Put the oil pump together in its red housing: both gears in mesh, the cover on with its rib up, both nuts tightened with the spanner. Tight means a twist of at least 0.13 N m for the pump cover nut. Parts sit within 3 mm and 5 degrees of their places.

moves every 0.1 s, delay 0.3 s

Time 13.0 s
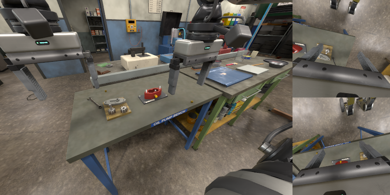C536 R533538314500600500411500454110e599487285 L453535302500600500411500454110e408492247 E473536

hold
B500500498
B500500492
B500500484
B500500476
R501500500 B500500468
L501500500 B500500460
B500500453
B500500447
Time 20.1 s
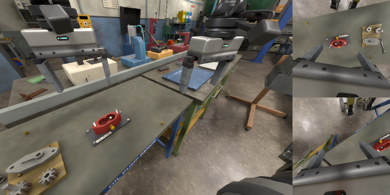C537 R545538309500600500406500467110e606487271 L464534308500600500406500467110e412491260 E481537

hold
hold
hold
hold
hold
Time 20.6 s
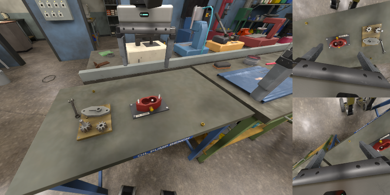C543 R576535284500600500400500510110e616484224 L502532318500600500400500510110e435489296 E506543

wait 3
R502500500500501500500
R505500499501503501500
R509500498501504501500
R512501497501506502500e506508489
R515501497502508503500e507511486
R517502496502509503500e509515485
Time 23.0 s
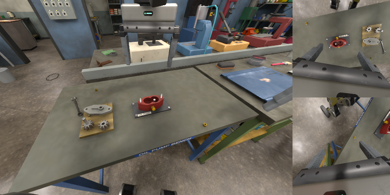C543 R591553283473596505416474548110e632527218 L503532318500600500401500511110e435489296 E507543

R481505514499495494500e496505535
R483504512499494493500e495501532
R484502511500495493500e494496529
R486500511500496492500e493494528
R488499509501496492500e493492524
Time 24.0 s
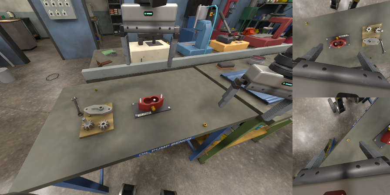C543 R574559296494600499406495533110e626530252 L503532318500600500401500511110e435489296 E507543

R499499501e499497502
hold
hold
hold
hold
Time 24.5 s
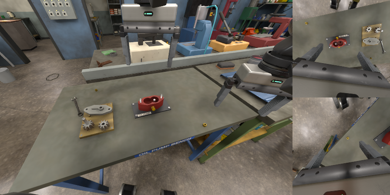C543 R572558297500600500405500531110e625528254 L503532318500600500401500511110e435489296 E507543

L491507497500504500495
L481516494500509500485
L470525490500514500500
L463530488500517500490
L459532487500518500500
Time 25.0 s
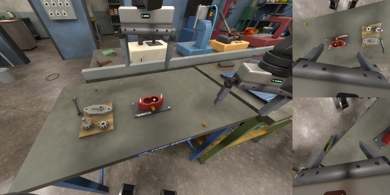C543 R572558297500600500405500531110e625528254 L501534317500600500401500515095e434489296 E507543

L459533486500519500490e457521490
L459533486500519500500e457521486
L459533486499519501490
L459533486499519501500
L460534487500518500493
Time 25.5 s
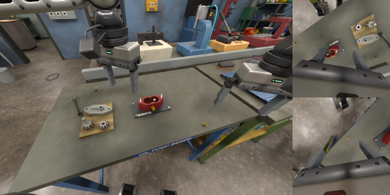C543 R572558297500600500405500531110e625528254 L481550310501600501411500546075e413499294 E507543

L464535488500516500500
L471535490500513500500
L483530494500508501500
L492524498500504501500
L498515500
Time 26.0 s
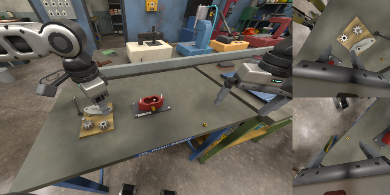C543 R573558297500600500405500531110e625528254 L459570303501600500432500573058e390516282 E507543

L500507500
L500502500
L500501500
hold
hold
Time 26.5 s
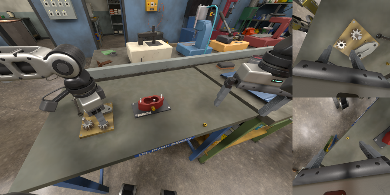C543 R572558297500600500405500531110e625528254 L457577302500600500434500575058e388519281 E507543

hold
L500509500500500500495e499501500
L500518500500500500492e500502501
L500521500
L500519501
L500516500
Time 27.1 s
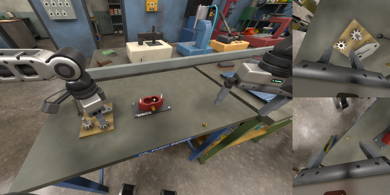C543 R572558297500600500405500531110e625528254 L457580302500600500434500575050e388520281 E507543

L500512500
L500507499
hold
hold
hold
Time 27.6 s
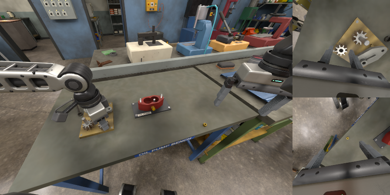C543 R572558297500600500405500531110e625528254 L457589302500600500434500575050e389522282 E507543

L500500500500500500460
L500500500500500500460
L500500500500500500460
hold
hold
hold
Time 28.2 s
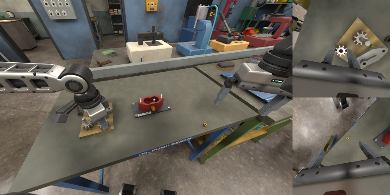C543 R572558297500600500405500531110e625528254 L457589302500600500434500575039e389523282 E507543

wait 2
L500488500
L500475501
L501462501
L502455501
L508456505500499500500
L515464509e514480511
L524475514499499500500e523481519
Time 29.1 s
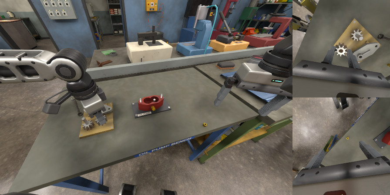C543 R572558297500600500405500531110e625528254 L457577302500600500434500575039e389520281 E507543

L532485519500498500500e530484525
L540494524500498500500e537488529
L544499526500498500500e541491529
L546502527500498500500e544494527
L546502527501498499500
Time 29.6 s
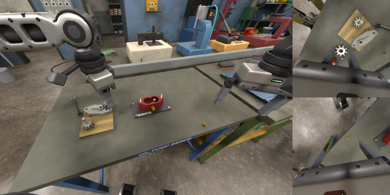C543 R572558297500600500405500531110e625528254 L469563309500600500432500574039e398510288 E507543

L546502527501497499500
L546502528
L545503527501498500500
L542505525501498500500
L534512520501498499500
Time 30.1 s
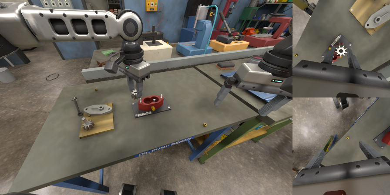C543 R572558297500600500405500531110e625528254 L493563324500600499429500571039e422507302 E507543

L523520515e525509505
L512523509500499500500
L505521504
L501514501
L499507501
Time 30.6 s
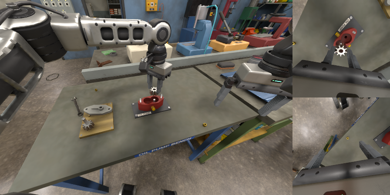C543 R572558297500600500405500531110e625528254 L511570334500600500427500569039e443511308 E507543

L499502500
hold
L500500500
hold
hold
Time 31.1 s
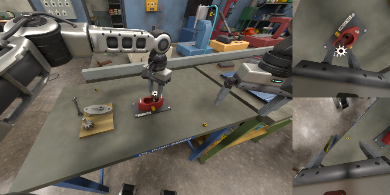C543 R572558297500600500405500531110e625528254 L512576335500600500427500568039e445514308 E507543

hold
L500504499
L500508499
L499510500
L499509500
L500508500
L500508500
L500508500
